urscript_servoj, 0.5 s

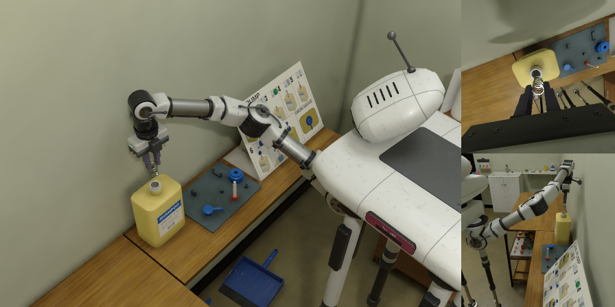R joints -15 117 -82 55 -71 112 -108, 657 421 315, 0 -2 -100, 5 -100 2, 22. Torso joints 527. Base. Camera -325 920 1377, 56 -46 -69, -64 -77 -1
servoj([-0.2544, 2.0433, -1.4295, 0.9541, -1.2434, 1.9629, -1.8820])
rq_move(204)
set_torso([0.527])
set_base([0.000, 0.000, 0.0000])

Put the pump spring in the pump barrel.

servoj([-0.2345, 2.0082, -1.4368, 1.0172, -1.2550, 1.9167, -1.8523])
rq_move(210)
